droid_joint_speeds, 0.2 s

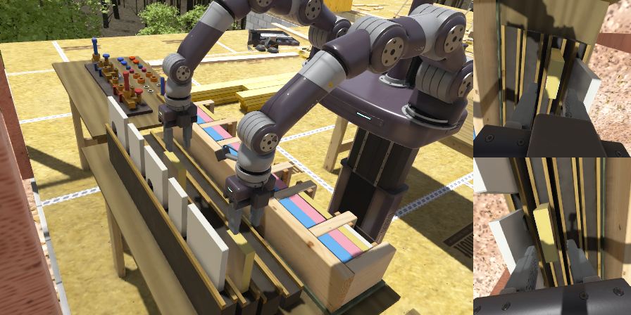R joints 3 59 7 72 0 42 -93, 564 -212 313, -1 0 -100, -100 1 1, 45. L joints -5 49 35 46 0 49 95, 574 140 315, 1 0 -100, 100 -1 1, 45. Torso joints 960. Base. Camera 931 557 841, -50 -67 -55, -83 55 10

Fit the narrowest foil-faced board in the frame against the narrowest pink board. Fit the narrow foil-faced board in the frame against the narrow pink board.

[0.04, 0.12, -0.08, -0.16, 0.00, 0.11, -0.04, 0.52, 0.00, 0.01, 0.00, 0.00, 0.00, -0.01, 0.00, 0.52, 0.005, 0.000, 0.000, 0.00]
